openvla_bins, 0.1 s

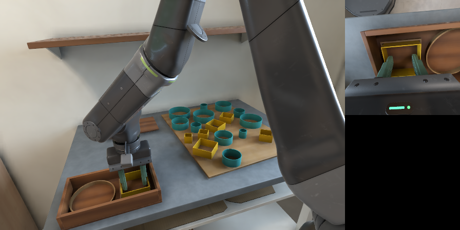R -110 195 560, 5 90 42, -95 17 -24, 45. Base. Camera 437, -5 -90 -42

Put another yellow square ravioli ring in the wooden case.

128 128 128 128 128 128 82 128 128 128
